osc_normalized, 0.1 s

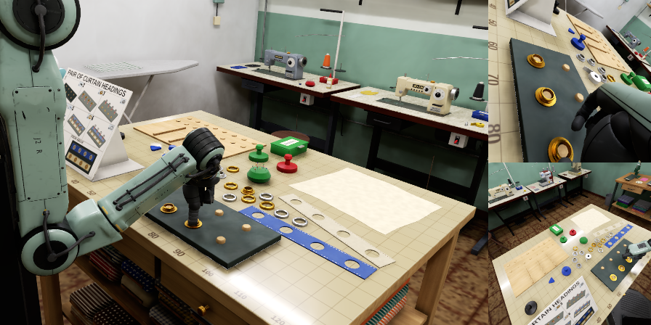R 243 315 44, 0 1 -100, -27 96 0, 27, tips 22 24 129, 23 87 130, 8 53 80, -13 50 70. Base. Camera 540 -622 595, -18 91 -37, 97 22 7

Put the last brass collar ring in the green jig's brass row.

[0.024, 0.082, 0.074, -0.003, 0.002, -0.087, 0.52, 0.000, 0.000, 0.000, 0.000, 0.000, 0.000, 0.000, -0.002, 0.015, 0.000, -0.005, 0.016, 0.000, 0.000, 0.000]
